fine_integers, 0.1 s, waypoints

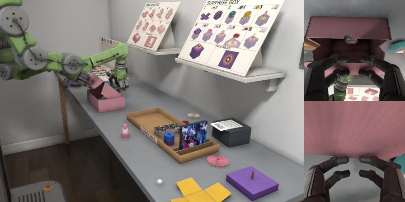R 598 18 82, -1 30 -95, -30 91 29, 21, tips 18 -18 130, 18 18 131, -18 18 130, -18 -18 131. L 441 26 138, 85 2 -53, -2 100 0, 20, tips 19 18 130, 18 -18 130, -18 -18 130, -18 17 130. Base. Camera 93 -1421 533, 43 84 -33, 89 -45 1
59759,1844,8198,-4664,30318,4636,2075,1830,-1842,13021,1842,1833,13054,-1842,1792,13047,-1842,-1780,13094,44075,2573,13761,-156,21252,122,1965,1850,1751,13015,1842,-1814,13015,-1842,-1781,13022,-1842,1742,13028,0,0,0

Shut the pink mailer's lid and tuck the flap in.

59653,1890,8070,-4660,30320,4639,1969,1830,-1742,13121,1842,1849,13108,-1842,1858,13033,-1842,-1788,13087,44253,2482,13761,-180,21230,94,2007,1854,1785,13025,1842,-1837,13003,-1842,-1796,13055,-1842,1773,13065,67,-27,-1
